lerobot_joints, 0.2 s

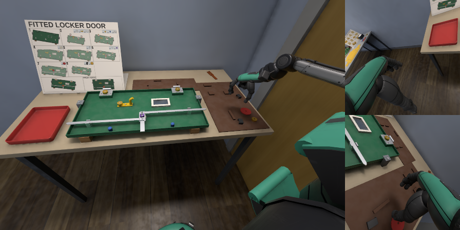R joints 92 103 -95 90 105 -47 -25, 416 -589 118, 0 -1 -100, 100 10 0, 64, tips 15 7 124, 23 86 125, 7 86 125, -10 40 66, -21 39 59. L joints 70 106 -49 131 77 -72 51, 399 399 260, 1 -1 -100, -94 -34 -1, 96, tips 15 12 123, 21 -106 124, 4 -106 125, -13 -107 122, -28 -104 102. Torso joints 267. Base. Head -30 40. Camera 117 -42 499, 60 -38 -70, -49 -87 5
{"right_j1.pos": 91.7, "right_j2.pos": 102.6, "right_j3.pos": -94.6, "right_j4.pos": 90.2, "right_j5.pos": 104.9, "right_j6.pos": -46.8, "right_j7.pos": -24.9, "right_grip.pos": 66, "right_thumb_x.pos": 14.9, "right_thumb_y.pos": 7.1, "right_thumb_z.pos": 124.1, "right_index_x.pos": 23.2, "right_index_y.pos": 85.8, "right_index_z.pos": 125.5, "right_middle_x.pos": 6.7, "right_middle_y.pos": 86.0, "right_middle_z.pos": 125.3, "right_ring_x.pos": -9.6, "right_ring_y.pos": 40.4, "right_ring_z.pos": 66.1, "right_little_x.pos": -21.0, "right_little_y.pos": 39.2, "right_little_z.pos": 59.4, "left_j1.pos": 70.0, "left_j2.pos": 105.8, "left_j3.pos": -49.2, "left_j4.pos": 130.8, "left_j5.pos": 77.4, "left_j6.pos": -72.5, "left_j7.pos": 51.4, "left_grip.pos": 100, "left_thumb_x.pos": 15.1, "left_thumb_y.pos": 12.0, "left_thumb_z.pos": 123.1, "left_index_x.pos": 21.1, "left_index_y.pos": -105.7, "left_index_z.pos": 124.2, "left_middle_x.pos": 4.0, "left_middle_y.pos": -106.2, "left_middle_z.pos": 125.3, "left_ring_x.pos": -12.5, "left_ring_y.pos": -106.9, "left_ring_z.pos": 121.5, "left_little_x.pos": -28.1, "left_little_y.pos": -104.4, "left_little_z.pos": 102.2, "t1.pos": 266.9, "forward.pos": 0.0, "left.pos": 0.0, "turn_left.pos": 0.0, "pan.pos": -29.7, "tilt.pos": 39.6}

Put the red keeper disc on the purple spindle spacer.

{"right_j1.pos": 93.0, "right_j2.pos": 100.9, "right_j3.pos": -96.7, "right_j4.pos": 77.9, "right_j5.pos": 117.6, "right_j6.pos": -51.4, "right_j7.pos": -44.7, "right_grip.pos": 67, "right_thumb_x.pos": 14.9, "right_thumb_y.pos": 7.0, "right_thumb_z.pos": 124.1, "right_index_x.pos": 23.2, "right_index_y.pos": 86.0, "right_index_z.pos": 125.5, "right_middle_x.pos": 6.6, "right_middle_y.pos": 86.2, "right_middle_z.pos": 125.4, "right_ring_x.pos": -9.7, "right_ring_y.pos": 40.6, "right_ring_z.pos": 65.3, "right_little_x.pos": -20.7, "right_little_y.pos": 39.2, "right_little_z.pos": 59.5, "left_j1.pos": 70.0, "left_j2.pos": 105.7, "left_j3.pos": -49.2, "left_j4.pos": 130.8, "left_j5.pos": 77.4, "left_j6.pos": -72.5, "left_j7.pos": 51.4, "left_grip.pos": 100, "left_thumb_x.pos": 15.1, "left_thumb_y.pos": 12.0, "left_thumb_z.pos": 123.1, "left_index_x.pos": 21.1, "left_index_y.pos": -105.7, "left_index_z.pos": 124.2, "left_middle_x.pos": 4.0, "left_middle_y.pos": -106.2, "left_middle_z.pos": 125.3, "left_ring_x.pos": -12.5, "left_ring_y.pos": -106.9, "left_ring_z.pos": 121.5, "left_little_x.pos": -28.1, "left_little_y.pos": -104.4, "left_little_z.pos": 102.2, "t1.pos": 266.8, "forward.pos": 0.0, "left.pos": 0.0, "turn_left.pos": 0.0, "pan.pos": -29.6, "tilt.pos": 39.6}
